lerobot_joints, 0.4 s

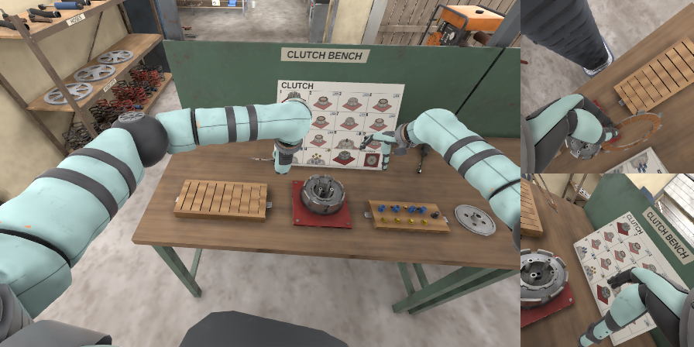R joints 61 40 -48 53 96 -62 -2, 643 -236 218, 0 0 -100, 83 56 0, 81, tips 13 -10 103, 18 89 104, 4 90 105. L joints 78 26 -72 79 100 -103 -62, 538 56 250, 73 24 -64, 60 21 77, 0, tips 13 -35 104, 14 -45 105, 5 -38 52. Torso joints 422. Base. Head 11 47. Camera 75 13 703, 66 13 -74, 19 -98 0
{"right_j1.pos": 60.7, "right_j2.pos": 40.2, "right_j3.pos": -48.2, "right_j4.pos": 53.1, "right_j5.pos": 95.5, "right_j6.pos": -62.3, "right_j7.pos": -1.9, "right_grip.pos": 100, "right_thumb_x.pos": 12.9, "right_thumb_y.pos": -10.2, "right_thumb_z.pos": 103.3, "right_index_x.pos": 17.7, "right_index_y.pos": 89.2, "right_index_z.pos": 104.2, "right_middle_x.pos": 3.7, "right_middle_y.pos": 89.6, "right_middle_z.pos": 105.4, "left_j1.pos": 77.5, "left_j2.pos": 26.5, "left_j3.pos": -72.1, "left_j4.pos": 78.7, "left_j5.pos": 99.6, "left_j6.pos": -102.6, "left_j7.pos": -61.9, "left_grip.pos": 0, "left_thumb_x.pos": 12.8, "left_thumb_y.pos": -34.5, "left_thumb_z.pos": 104.1, "left_index_x.pos": 14.3, "left_index_y.pos": -45.1, "left_index_z.pos": 105.2, "left_middle_x.pos": 5.4, "left_middle_y.pos": -37.9, "left_middle_z.pos": 52.3, "t1.pos": 421.6, "forward.pos": 0.0, "left.pos": 0.0, "turn_left.pos": 0.0, "pan.pos": 10.8, "tilt.pos": 47.3}

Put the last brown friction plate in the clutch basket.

{"right_j1.pos": 60.7, "right_j2.pos": 40.1, "right_j3.pos": -48.2, "right_j4.pos": 53.0, "right_j5.pos": 95.5, "right_j6.pos": -62.2, "right_j7.pos": -2.0, "right_grip.pos": 100, "right_thumb_x.pos": 13.0, "right_thumb_y.pos": -10.3, "right_thumb_z.pos": 103.7, "right_index_x.pos": 17.0, "right_index_y.pos": 89.6, "right_index_z.pos": 103.9, "right_middle_x.pos": 3.8, "right_middle_y.pos": 89.2, "right_middle_z.pos": 105.4, "left_j1.pos": 71.2, "left_j2.pos": 23.5, "left_j3.pos": -75.6, "left_j4.pos": 86.3, "left_j5.pos": 71.9, "left_j6.pos": -88.9, "left_j7.pos": -77.3, "left_grip.pos": 0, "left_thumb_x.pos": 15.2, "left_thumb_y.pos": -44.6, "left_thumb_z.pos": 100.3, "left_index_x.pos": 15.5, "left_index_y.pos": -34.6, "left_index_z.pos": 101.0, "left_middle_x.pos": 5.4, "left_middle_y.pos": -37.9, "left_middle_z.pos": 52.2, "t1.pos": 421.6, "forward.pos": 0.0, "left.pos": -0.2, "turn_left.pos": 0.0, "pan.pos": 10.8, "tilt.pos": 47.3}
